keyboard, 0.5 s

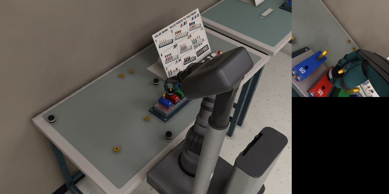R 131 1075 1097, -1 100 0, -80 -1 60, 23, tips 13 23 104, 20 59 105, 4 58 105. Base. Camera 1173, 0 71 70, 100 0 0

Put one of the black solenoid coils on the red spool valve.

> z4 thumb -2 -26 9 index 2 16 4 middle 0 14 5
